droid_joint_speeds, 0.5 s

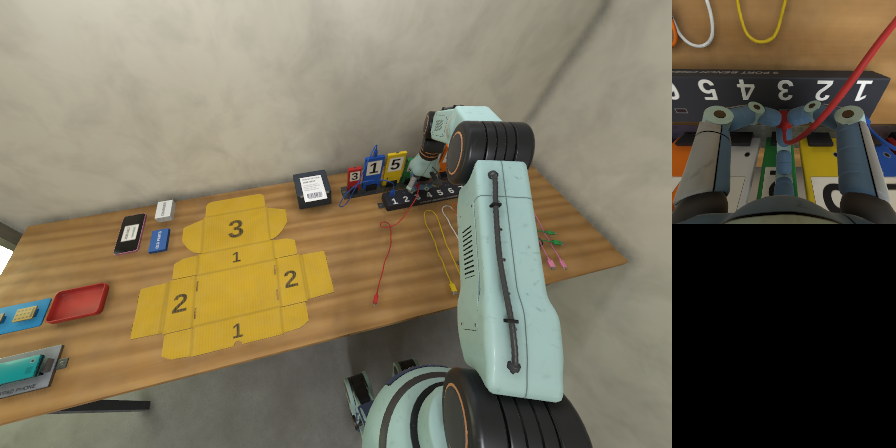R joints 21 58 57 4 58 -83, 594 -242 831, -1 0 -100, 50 87 0, 8, tips 0 -12 131, 12 6 132, -10 6 132. Torso joints 270. Base. Camera 43 193 1509, 56 -14 -82, -24 -97 0

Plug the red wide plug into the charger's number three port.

[0.00, 0.02, -0.01, 0.00, -0.01, 0.00, 0.94, 0.000, 0.010, -0.009, -0.010, -0.006, -0.016, 0.010, -0.006, -0.016, 0.000, 0.000, 0.000, 0.000]
